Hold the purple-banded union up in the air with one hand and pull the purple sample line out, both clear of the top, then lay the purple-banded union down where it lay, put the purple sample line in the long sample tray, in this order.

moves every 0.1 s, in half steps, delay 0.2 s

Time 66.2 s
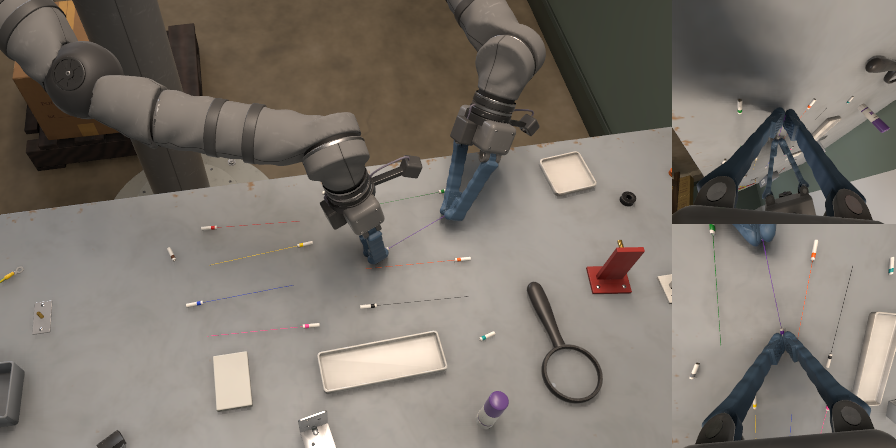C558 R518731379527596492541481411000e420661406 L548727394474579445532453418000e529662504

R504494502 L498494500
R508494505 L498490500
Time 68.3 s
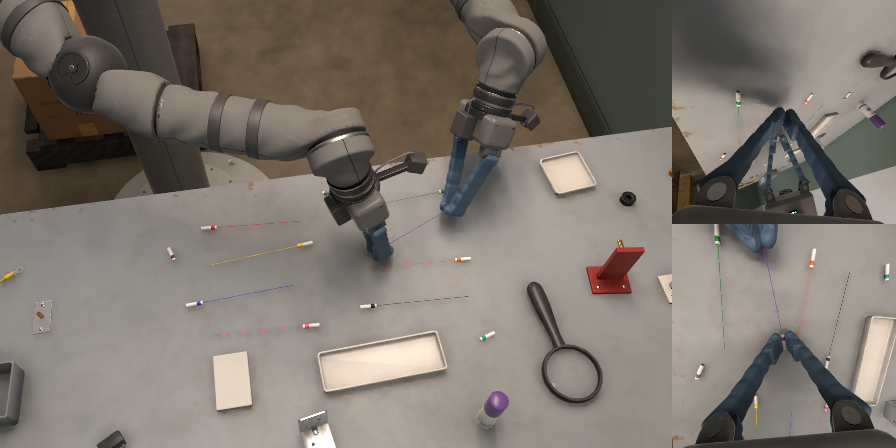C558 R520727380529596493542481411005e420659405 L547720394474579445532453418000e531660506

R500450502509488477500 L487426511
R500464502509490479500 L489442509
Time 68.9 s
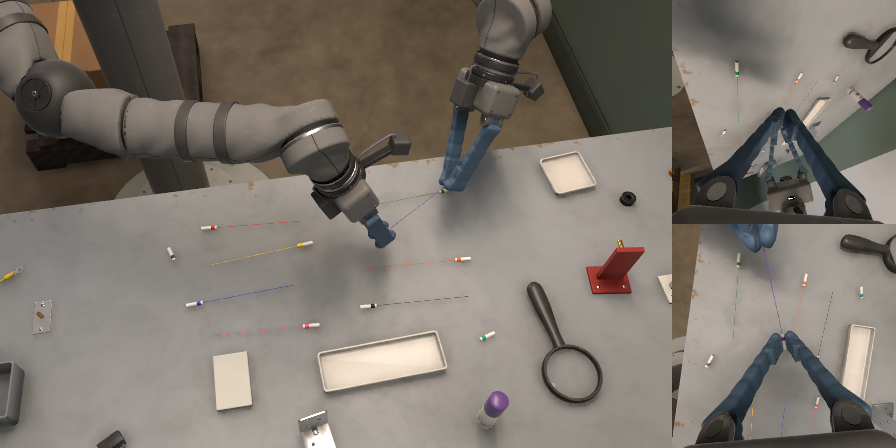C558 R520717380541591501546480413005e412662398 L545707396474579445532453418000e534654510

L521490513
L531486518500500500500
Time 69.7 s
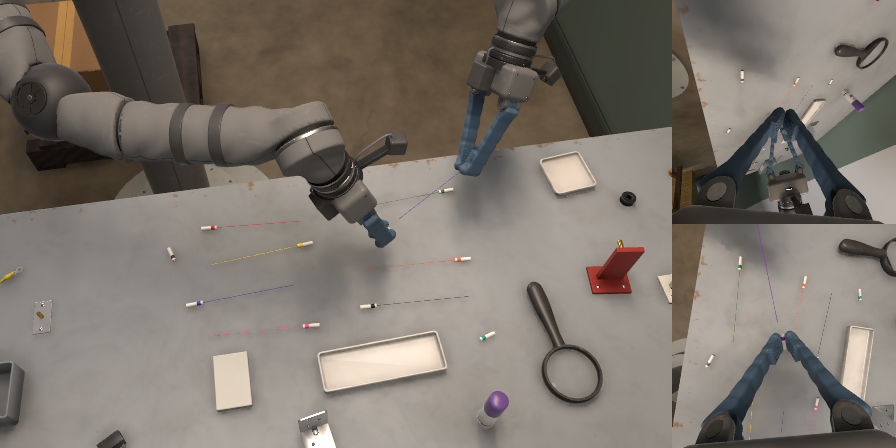C558 R520717380542591501545480413005e411662398 L552703400473579445532454418000e536651513

hold
hold
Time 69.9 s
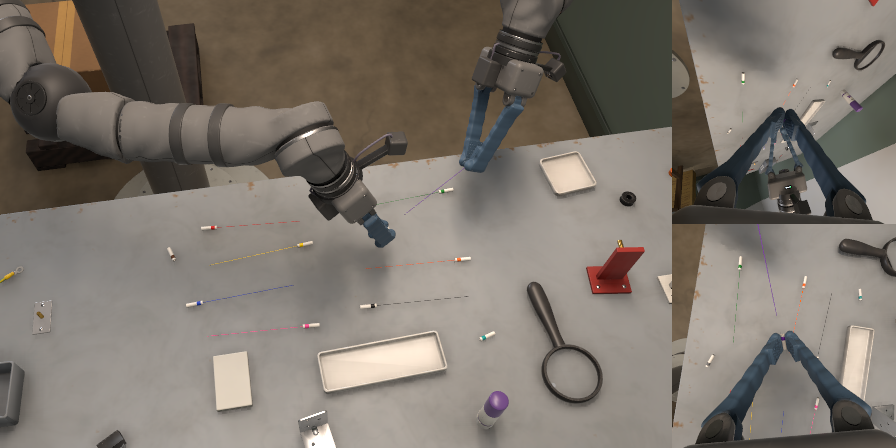C558 R520717380542591501546480413005e411662398 L553703401473579445532454417000e536651513

hold
R500500500498500504500
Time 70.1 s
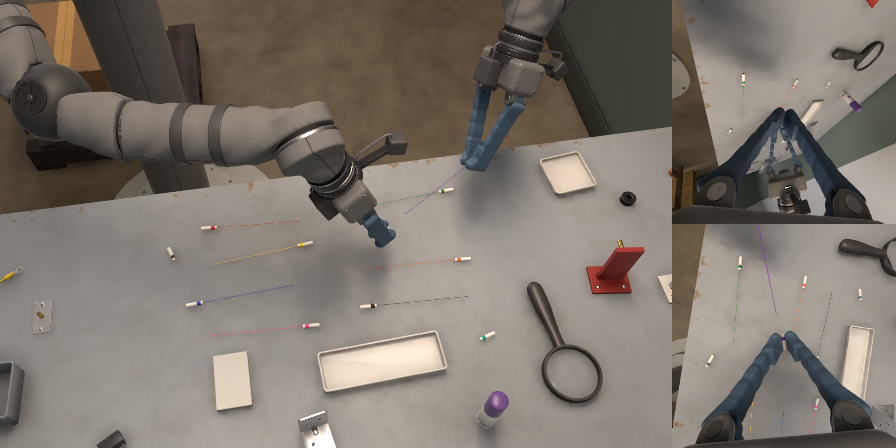C558 R520717380542591501546480413005e411662398 L553703401473579445532454417000e536651513

R502502500497502510500
R502512500493504520500
R504522500488508531500
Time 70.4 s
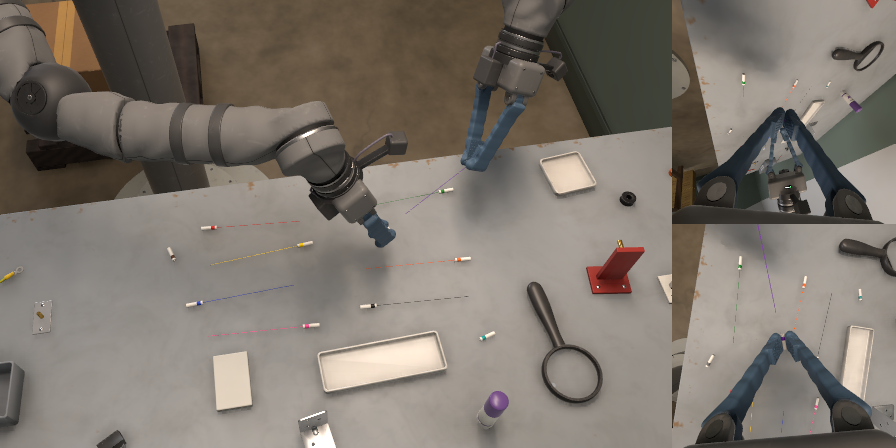C558 R520717380541591501546480413005e412661398 L553703401473579445532454417000e536651513

R504536500486510535500
R504542500486510535500
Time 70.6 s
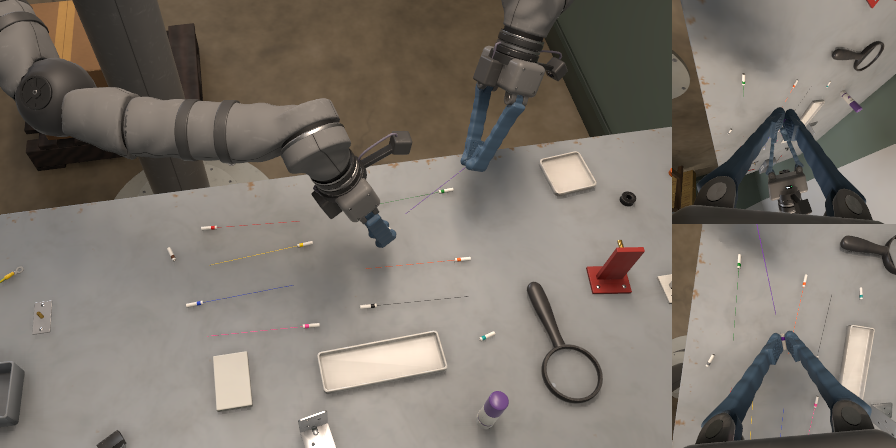C558 R520718380537593499546481413005e417659401 L553703401473579445532454417000e536651513

R500548500490506527500
R498548500
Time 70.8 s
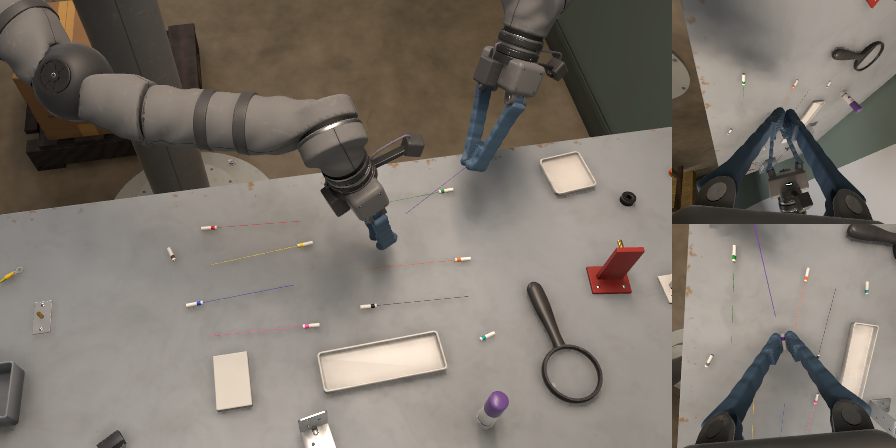C558 R521721380527596495545482413005e424655407 L553703401473579445532454417000e536651513

R498540498
R498532500
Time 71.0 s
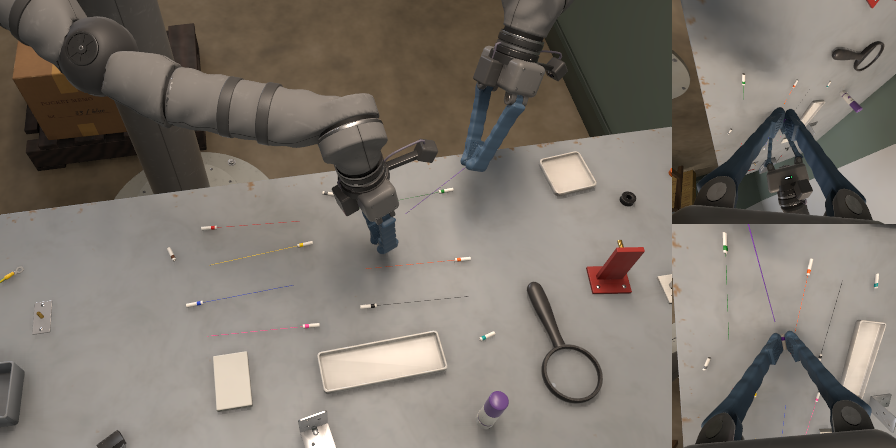C558 R521725380520598492545483412005e430652414 L553703401473579445532454417000e536651513

R500522500
R500514500
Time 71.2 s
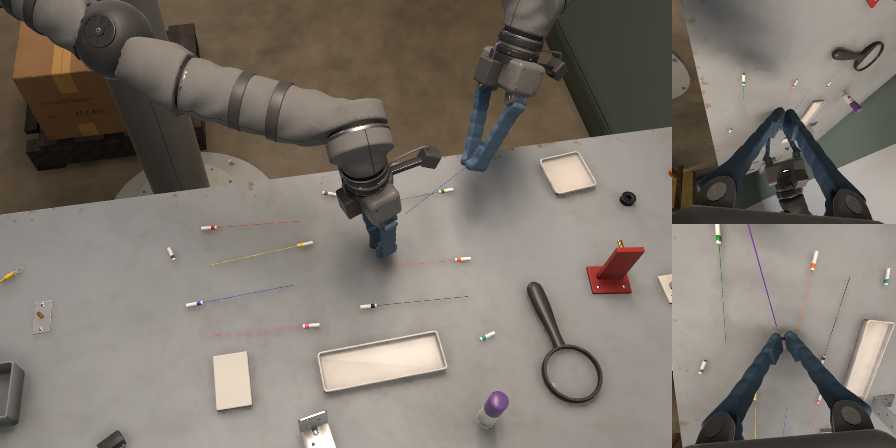C558 R520728380519598491545483412005e432652417 L553703401473579445532454417000e536651513

R500510500
R500504500500500500510
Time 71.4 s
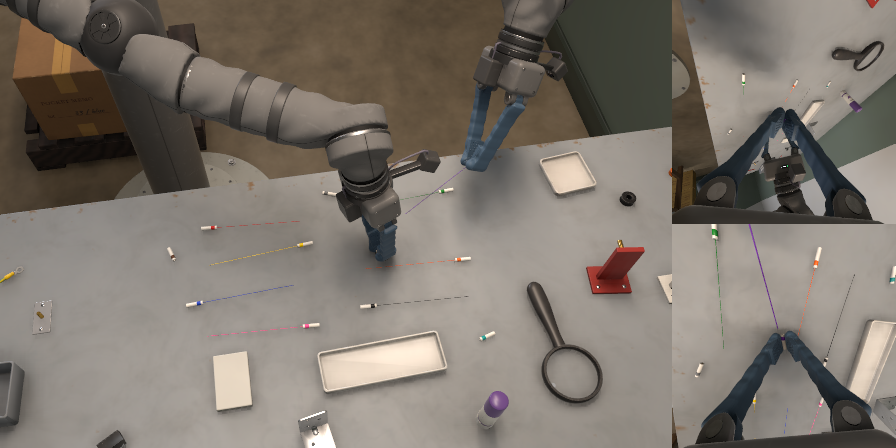C558 R520730380518598491545483413005e432652418 L553703401473579445532454417000e536651513

R500502500500500500505
hold
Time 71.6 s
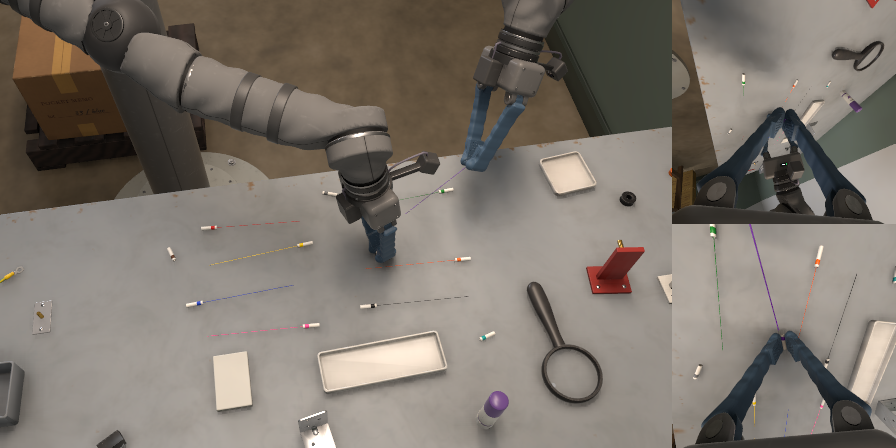C558 R520731380519598491545483413005e433652418 L553703401473579445532454417000e536651513

hold
hold
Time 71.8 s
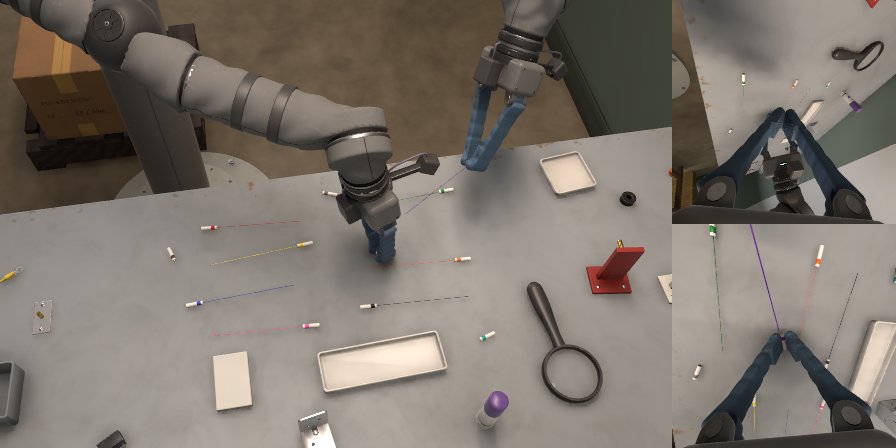C558 R520731380518598491545483413011e433652418 L553703401473579445532454417000e536651513

hold
hold
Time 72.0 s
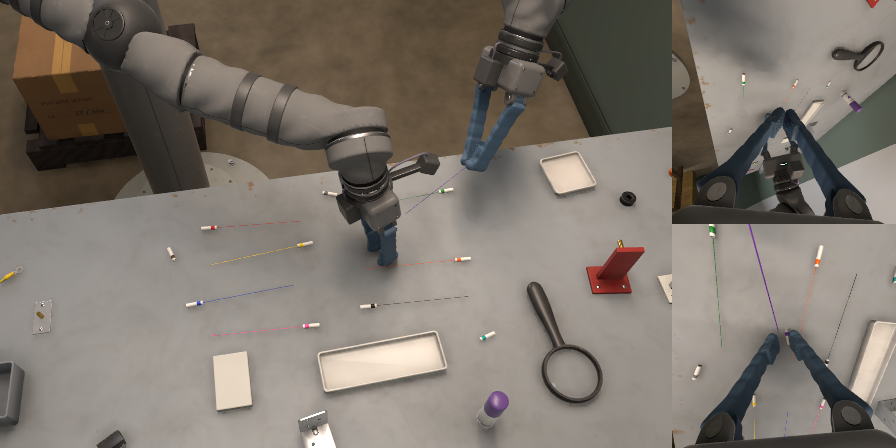C558 R520731380519598491545483413013e433652418 L553703401473579445532454417000e536651513

hold
L498500500
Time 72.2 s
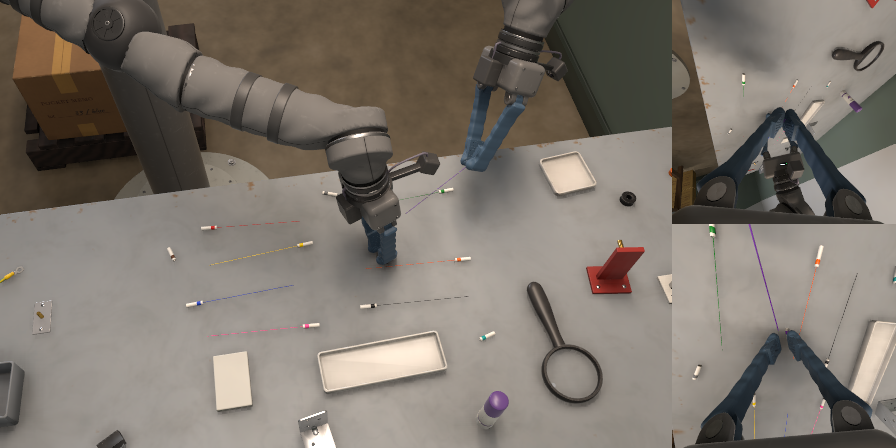C558 R520731380518598491545483413011e433652418 L553703401473579445532454417000e536651513

L494500502
L476500507500500504500
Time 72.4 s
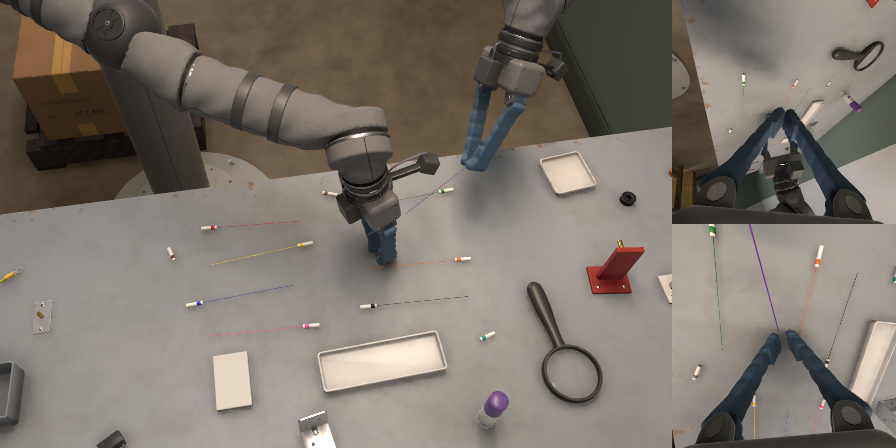C558 R520731380518598491545483413011e433652418 L553703401473579445532454417000e536651513

R500502500500500500509 L453500515498502506500
L419498525497502510500
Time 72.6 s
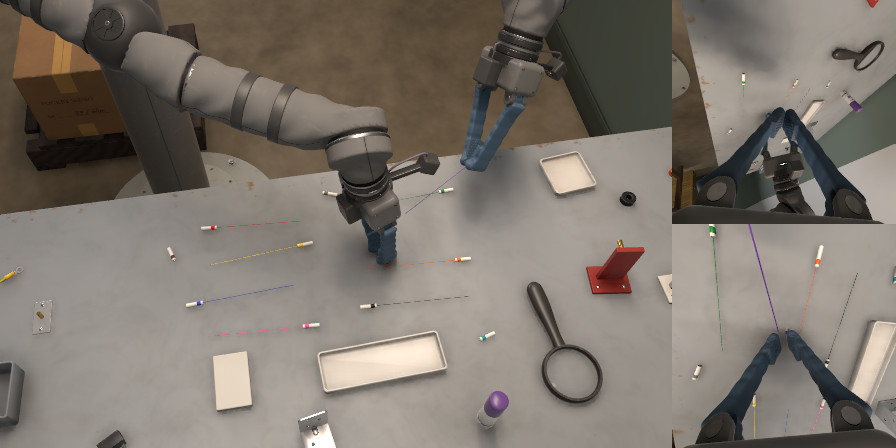C558 R520731380518598491545483413011e433652418 L553703401473579445532454417000e536651514

R500498500 L394498535495504512500
R500486500 L374500542495504514500
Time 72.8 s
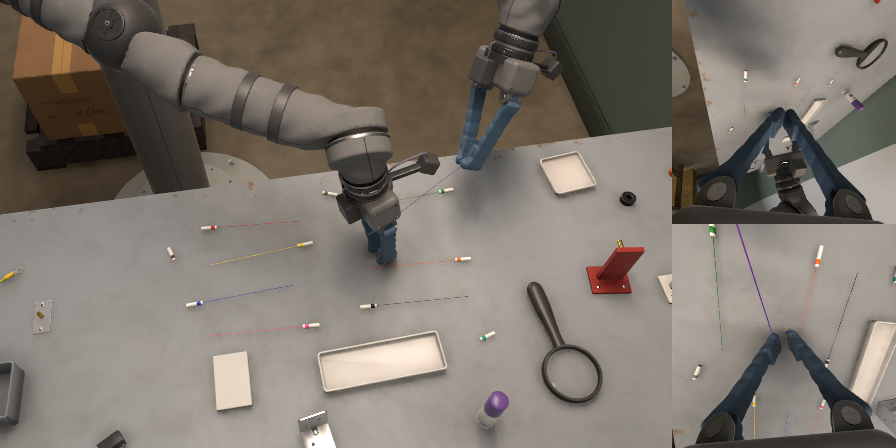C558 R520731380519598491545483413011e433652418 L549703402472579445533454418000e537652517

R498470502 L369498544493504516500
R495456510505500492500 L366500538495506516500
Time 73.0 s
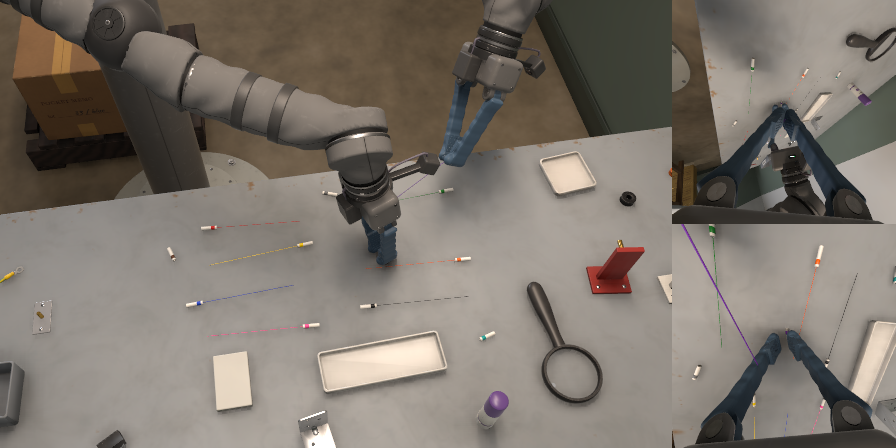C558 R520730380518598490545483413019e432652417 L541703405469577444534454418000e538654523

R490444525511498485500e419534417 L372504530495506516500
R474446538520496475500 L401504518
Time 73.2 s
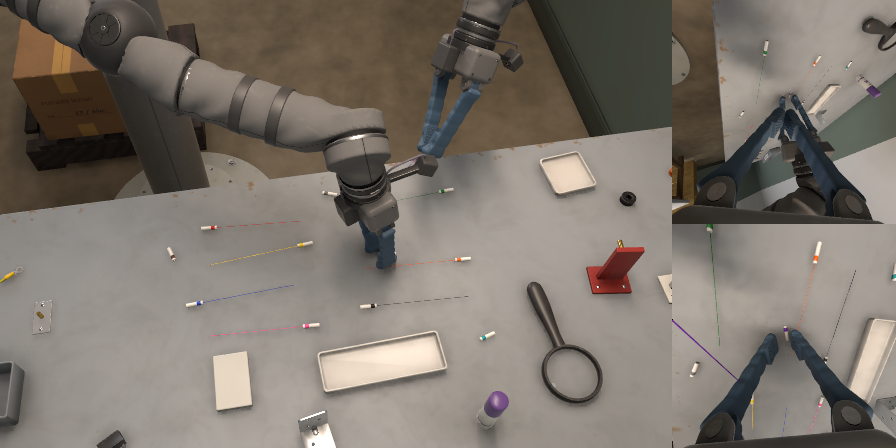C558 R519729378519598491546483413020e428654412 L532702409467575442535453419001e538656530

R459448547528492466500 L425512513
R439454550536492460500 L456512503502508504500
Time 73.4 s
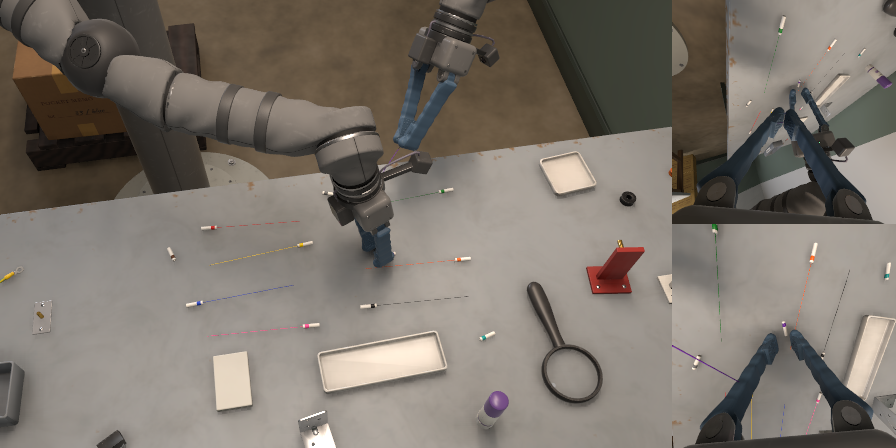C558 R517725380527596496546483413020e419659403 L522701412464571440538452421000e538658534

R416466541541490453500
R413464546545490447500 L494500500500502502500
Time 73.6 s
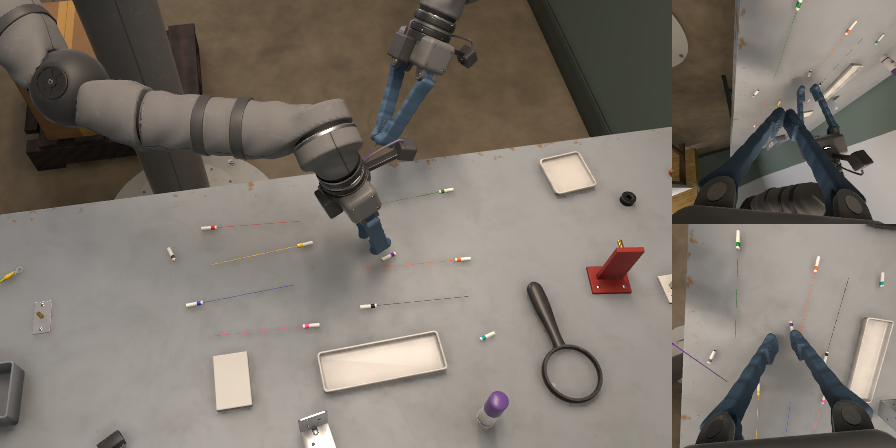C558 R515722383534594502547485413020e408664397 L518703412462572442536454419000e537659533

R411462546547488443500
R411460546547490443500
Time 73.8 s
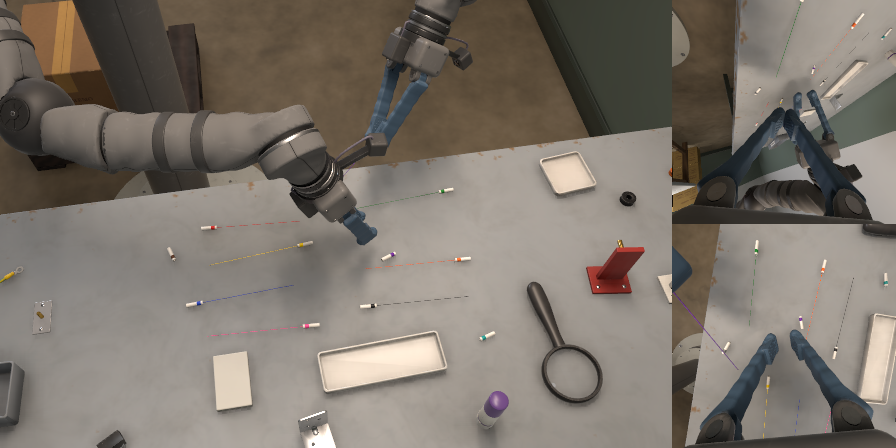C558 R507719387548586516547490413020e394672392 L516702412461571442536454419000e537659534

R411460544547490443500
R426462539541494449500
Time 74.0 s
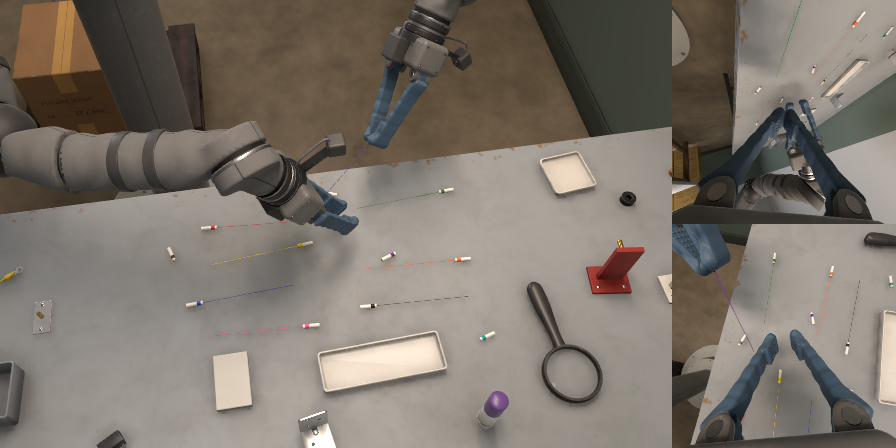C558 R500716391560575528549494413020e381679391 L516703412460571442536454419000e537659533

R446466533533496458500
R478472529524498470500
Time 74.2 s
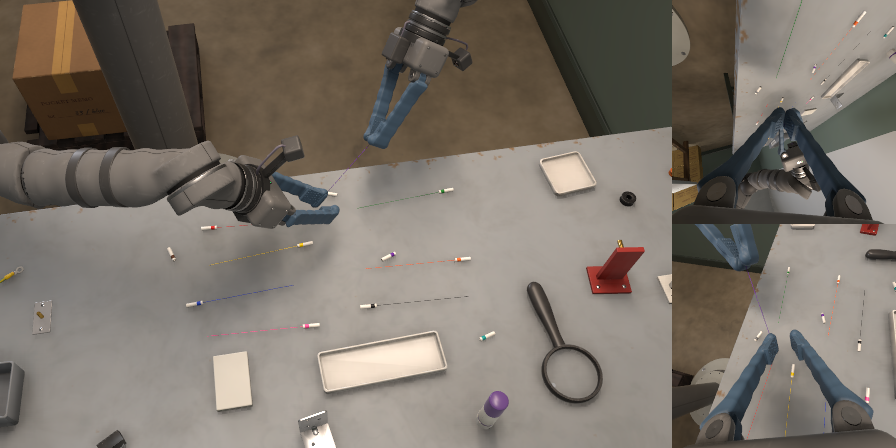C558 R495714393567566535550496413020e370685393 L516703412460571442536454419000e537659533

R508478530
R530484528
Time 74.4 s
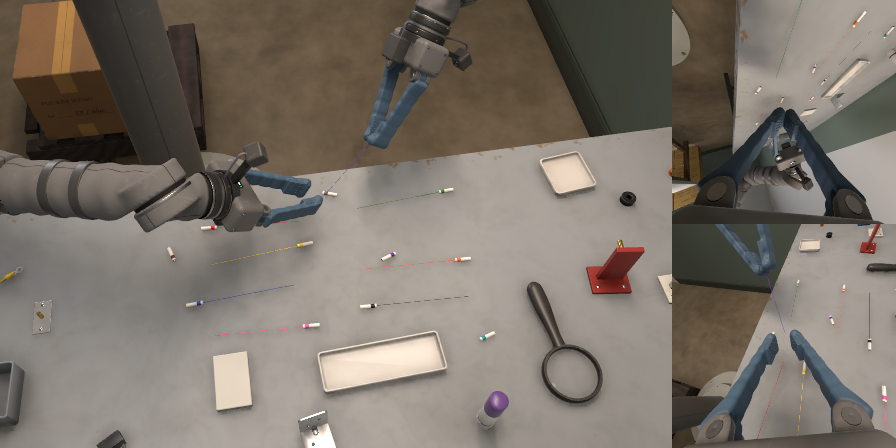C558 R491711396573555541550499413020e364689395 L516703412460571442536454419000e537659533

R540486528
R535490522
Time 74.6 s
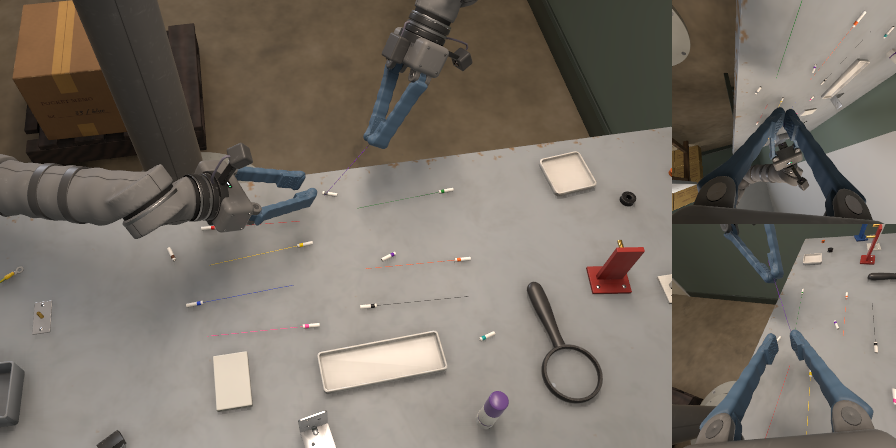C558 R491709398575550543550500413020e365690396 L516703412460571442536454419000e537659533

R527492514
R517496509
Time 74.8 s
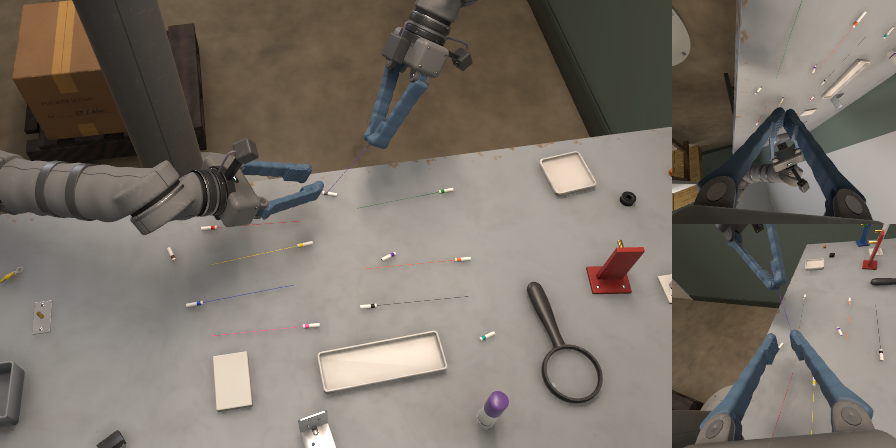C558 R495708400575549544551500414020e368690396 L516703412460571442536454419000e537659533

R508498503
hold
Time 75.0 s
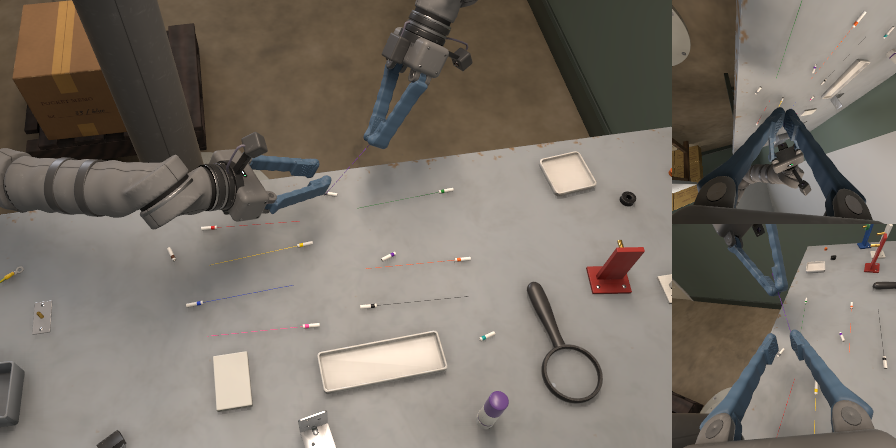C558 R497708401575549544551500414020e369690396 L516703412460571442536454419000e537659533

hold
hold
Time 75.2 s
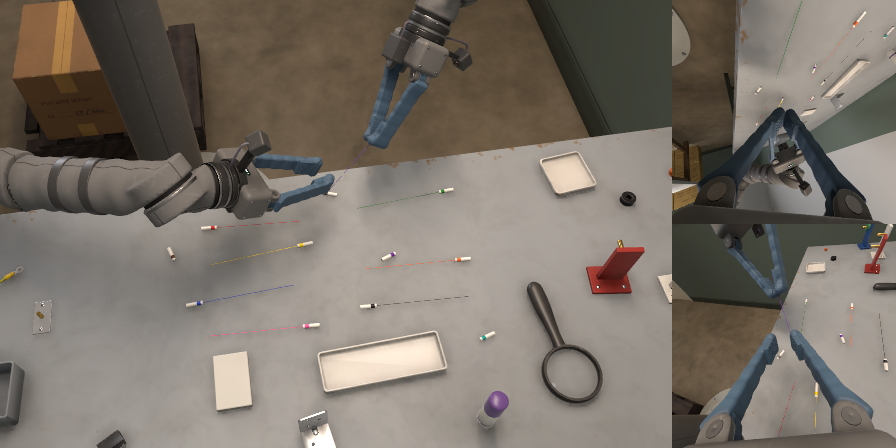C558 R497708402575549544550500414020e369690397 L516703412460571442536454419000e537659533

R502500500500496500500
R504500498500494500500
R510498493500486500500 L500500500498500502500
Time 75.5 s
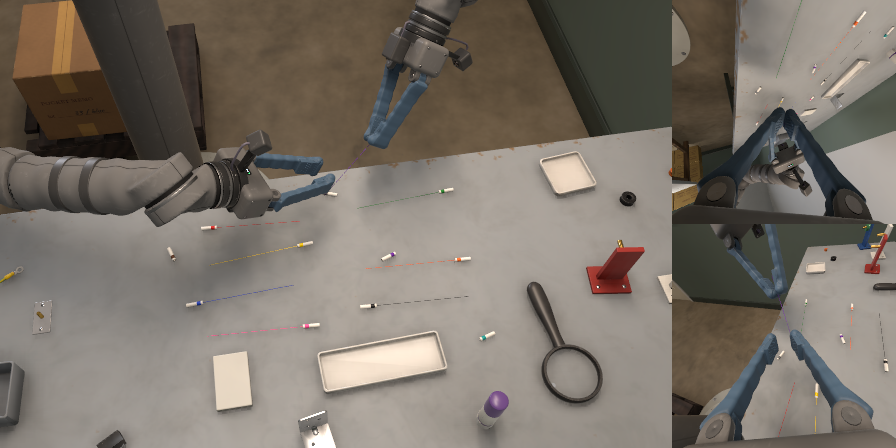C558 R497708402575549544551500414020e369690397 L516703412460571442536454419000e537659533

R515498491500478500500 L500500500496500504500
R519498489500474498500 L500500500493498508500
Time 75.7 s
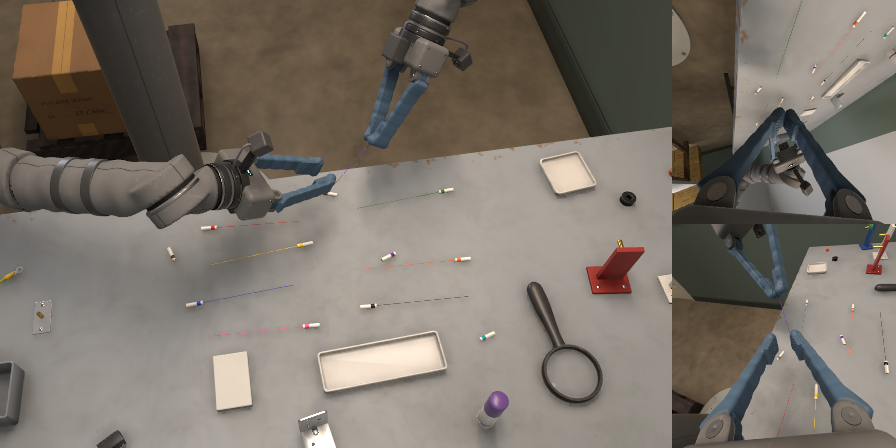C558 R498708402574549546553500415020e371689396 L516703412460571442536454419000e537659533

R519496491500474498500 L500500500489498515500
R514496493500482498500 L500500500483500521500
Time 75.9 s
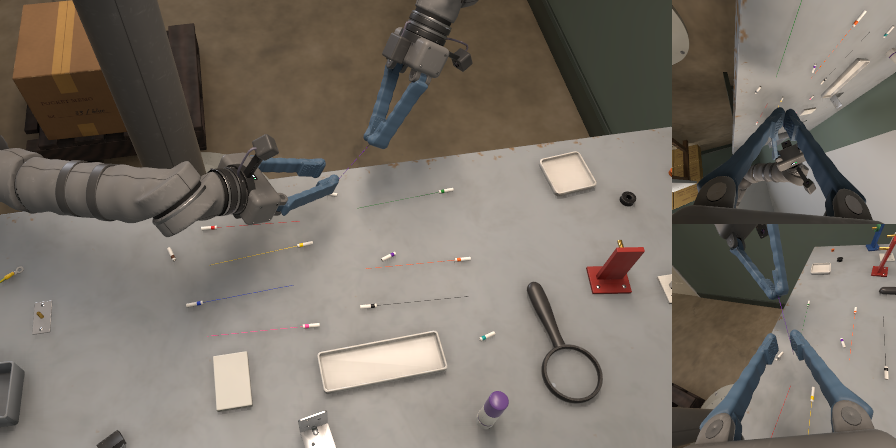C558 R499708401571549551559500419020e376687395 L516703412459570441537453420000e537660534

R508496496500488500500 L500498498481500523500
L500498498479500523500
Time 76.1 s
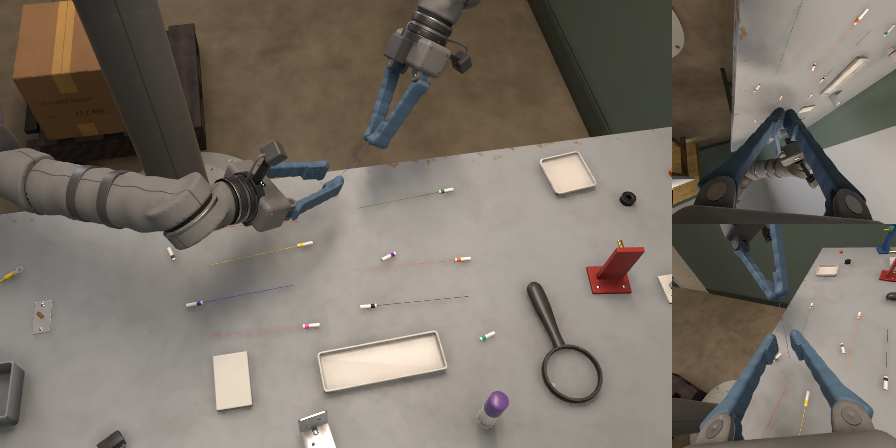C558 R501707400567548556564500423020e380685395 L516703412455564438540452422000e536662535

L500498498479500521500
L500500500483500517500
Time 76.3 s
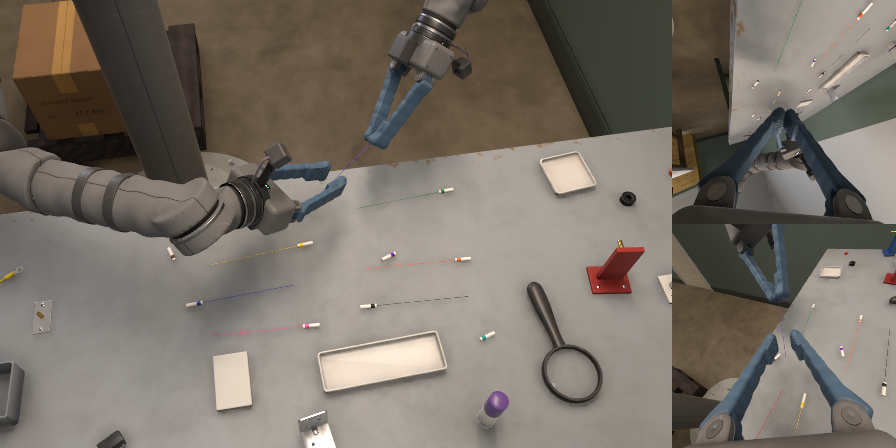C558 R501707400566548557565500424020e381684395 L516702412452559435542451424000e535664537

L500500500489500513500
hold
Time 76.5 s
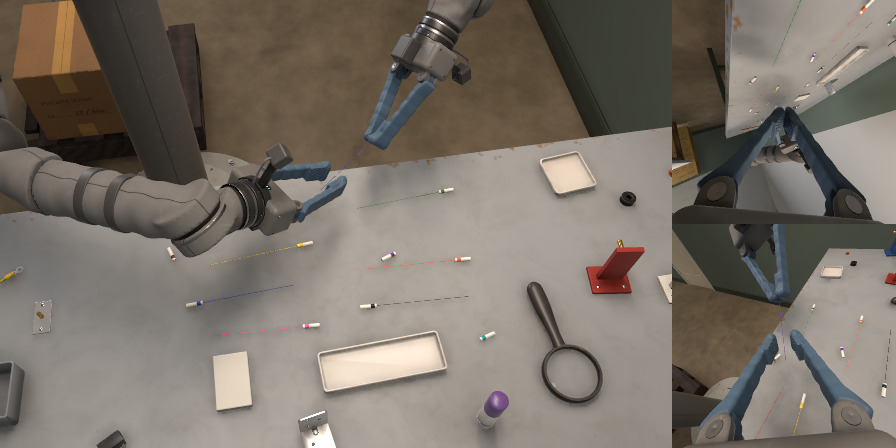C558 R501707400566548557566500425020e382684395 L516702412449553432545449427000e534667538

hold
hold
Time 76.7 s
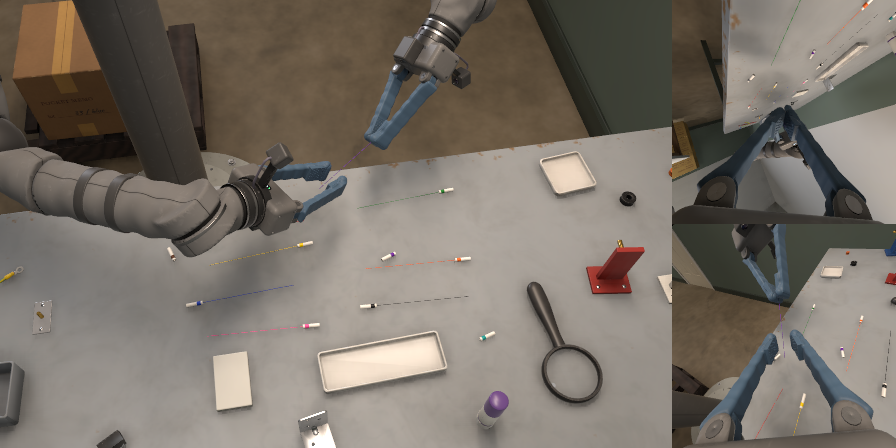C558 R501707400566548557566500425020e382684395 L516702412448550431546449428000e533668539

hold
R500500500500500500480
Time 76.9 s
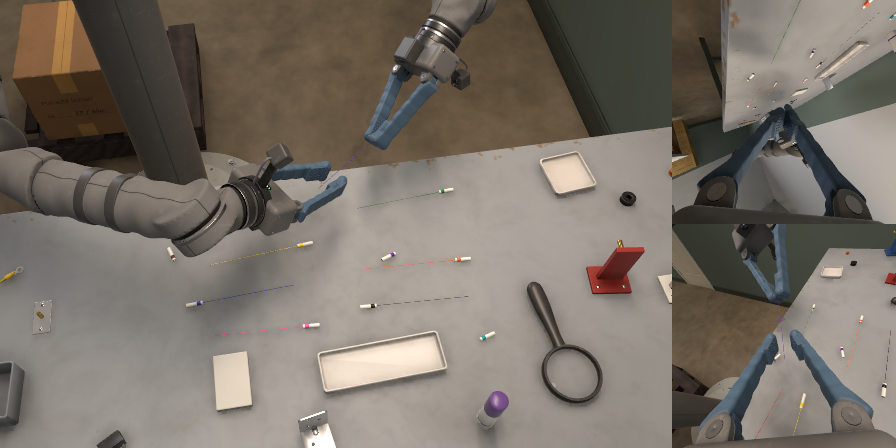C558 R501707400566548557566500425020e382684395 L516702412448550431546449428000e533668539

hold
hold
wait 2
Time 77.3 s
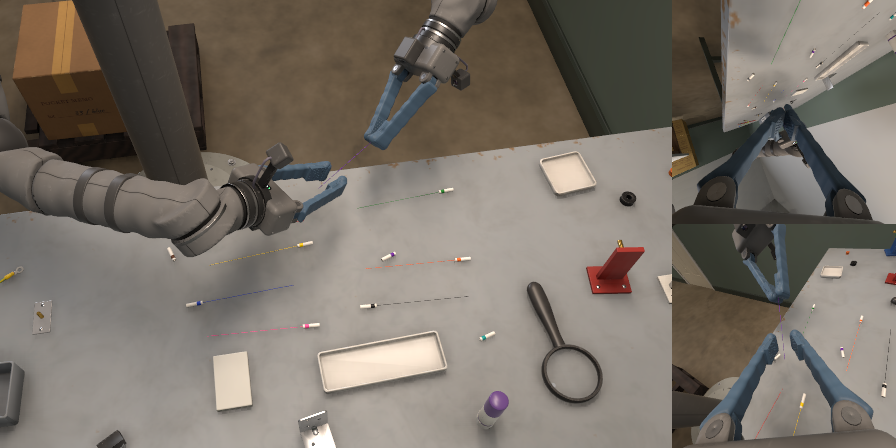C558 R501707400566548557566500425007e382684395 L516702412448550431546449428000e533668539

hold
hold
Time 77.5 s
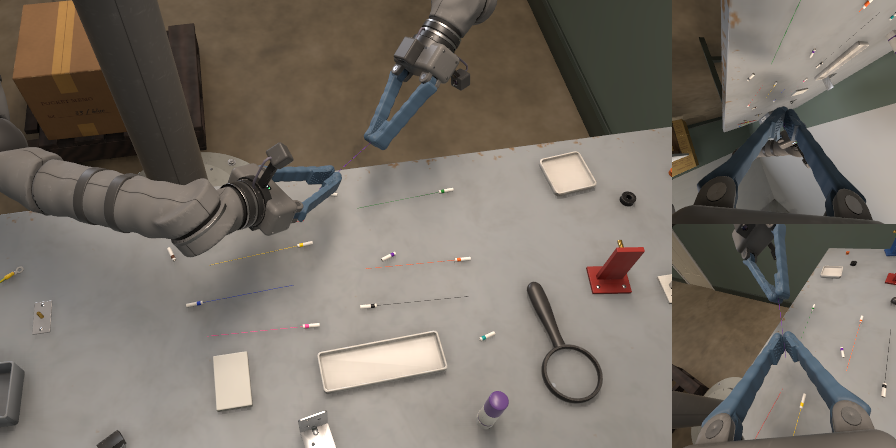C558 R501707400566548557566500425000e382684395 L516702412448550431546449428000e533668539

hold
L500500500500500500512
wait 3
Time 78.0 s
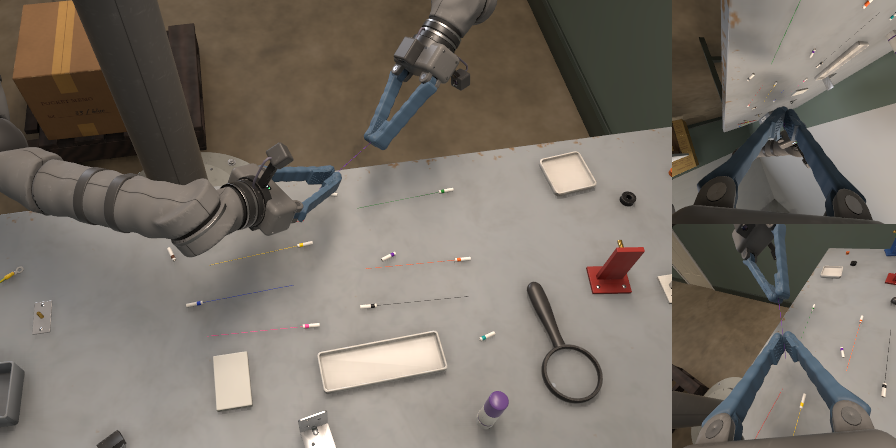C558 R501707400566548557566500425000e382684395 L516702412448550431546449428000e533668539

hold
hold
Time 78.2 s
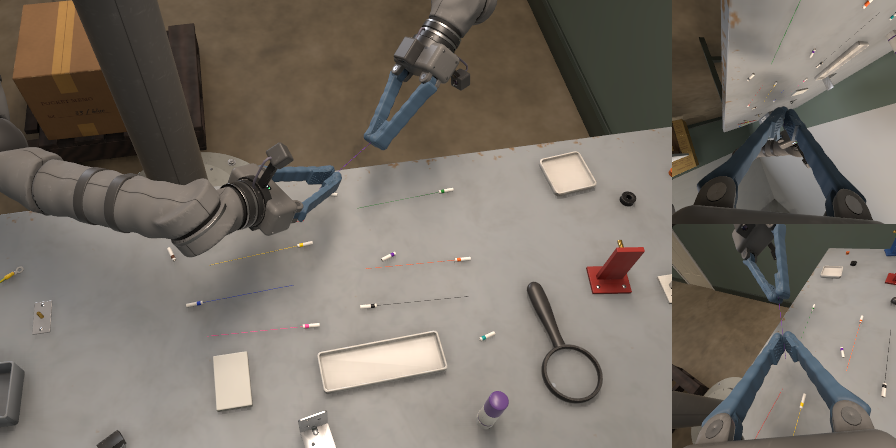C558 R501707400566548557566500425000e382684395 L516702412448550431546449428018e533668539

L502500502
L506498508
L521494519
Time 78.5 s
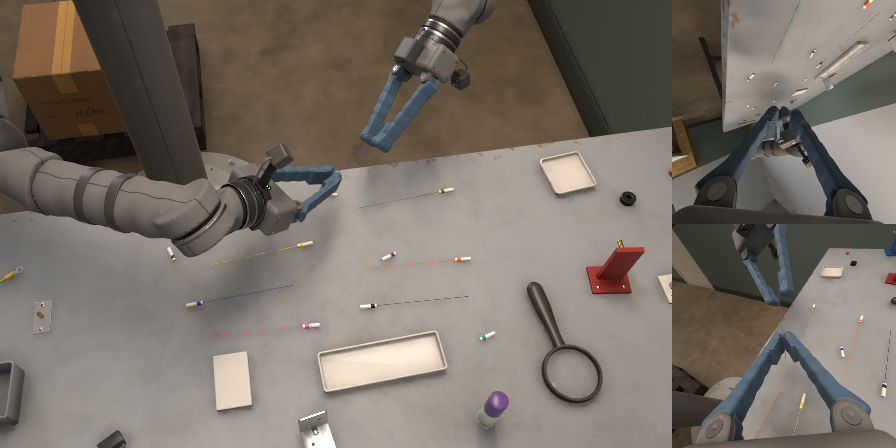C558 R501707400566548557566500425000e382684395 L516702412448550431546449428018e533668539

L540486534
R502500496498502500500 L555468545
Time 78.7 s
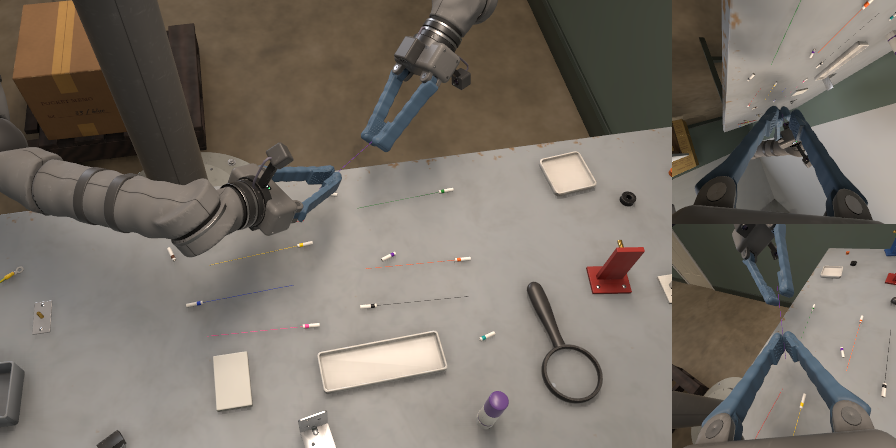C558 R501707400566548557566500425000e382684395 L517702413448550431546449428018e533668540

R501500486496504500500 L563442552
R504502466490508501500 L557418547500500500532
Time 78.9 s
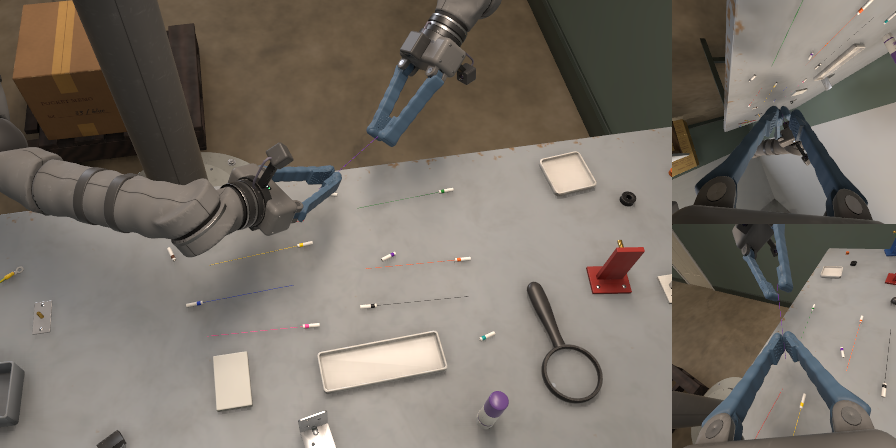C558 R501707400566548557566500424000e382684395 L521700416448550431547449428018e534667542

R506502437482514499500 L542404535
R508502409472522500500 L525414522
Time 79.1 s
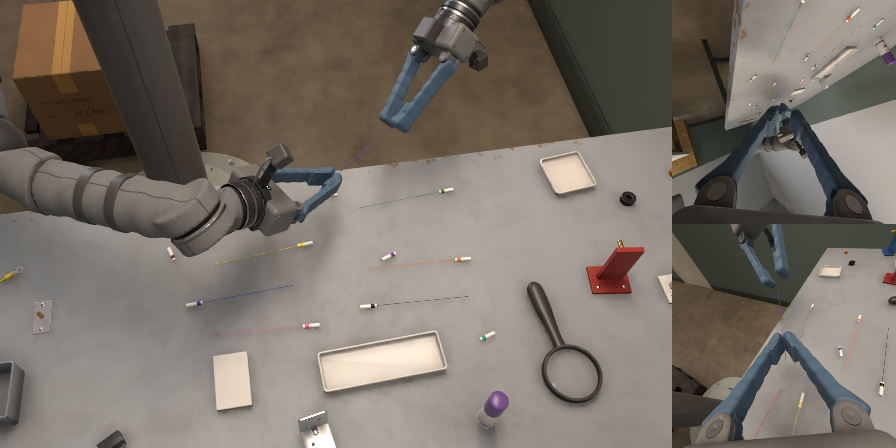C558 R502707397567550554564498423000e381683394 L527693421448550431547449428018e535663545

R511502385466528502500 L511440511
R512502373462532504500 L504466504
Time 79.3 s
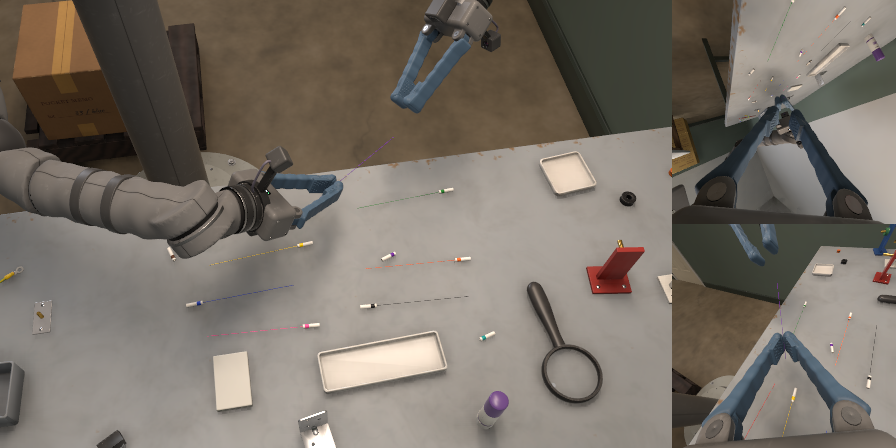C558 R502707392569552549561494421000e381682393 L528687422448550431547449428029e537660547

R512502367460534506500
R512500367458536507500
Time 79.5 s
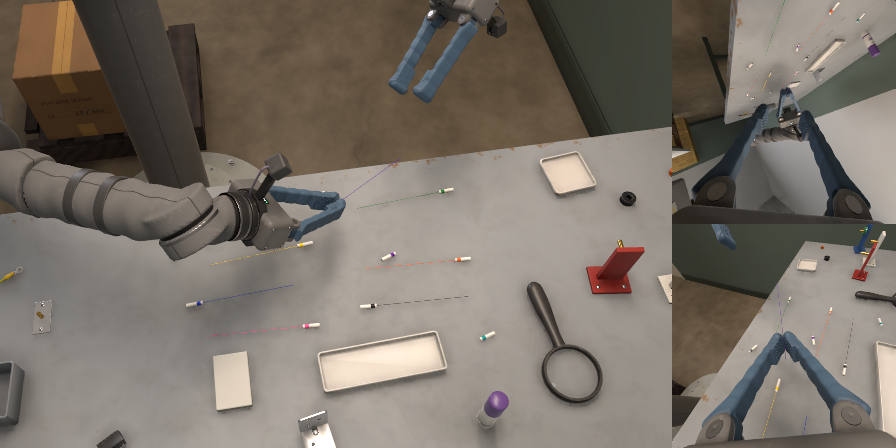C558 R503708382572557538555486417000e381681392 L529684423448550431547449428050e537658547

R510500367458536507500
R510500369460538508500
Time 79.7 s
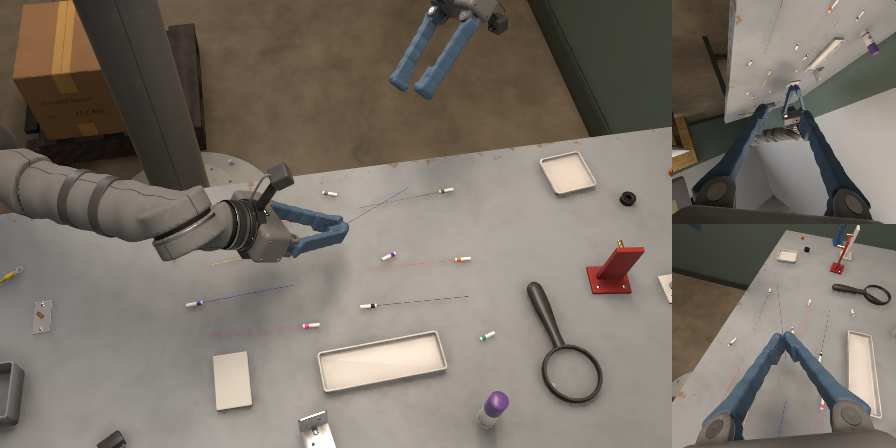C558 R504708372574562525547478415000e381678390 L529683423448550431547449428050e537658547

R510500369463538510500
R510504371463538510500
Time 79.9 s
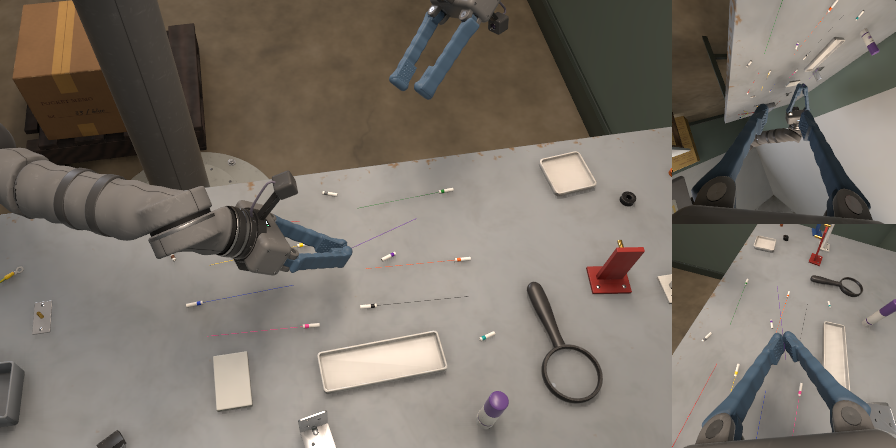C558 R505708362575565511540470413000e381676389 L529683423448550431547449428050e537658547

R510508373463538512500
R509522383467536512500
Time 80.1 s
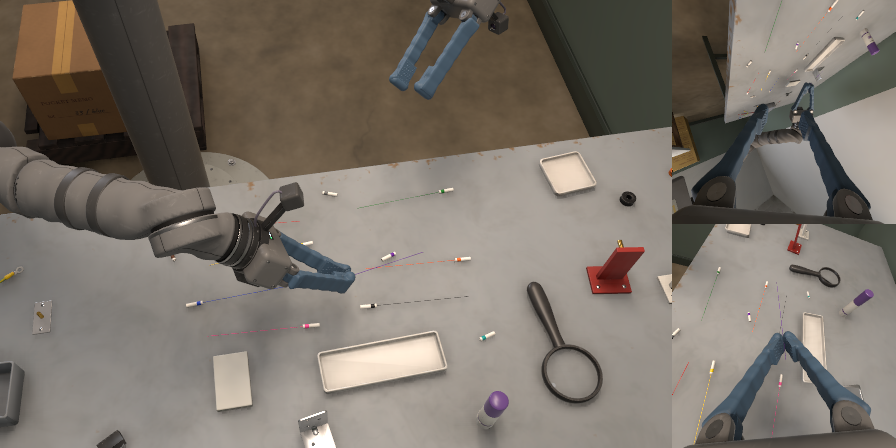C558 R506708352574568498532462413000e383674389 L529683423448550431546449428050e537658547

R506536397471534510500
R505550424478526507500
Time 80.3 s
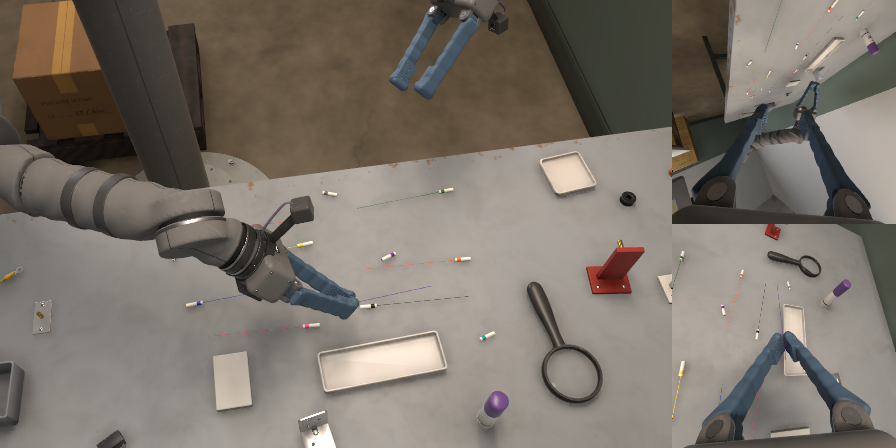C558 R507710340570569481523454414000e387672389 L529683423448550431546449428050e537658547

R503556452484518505500
R502552476
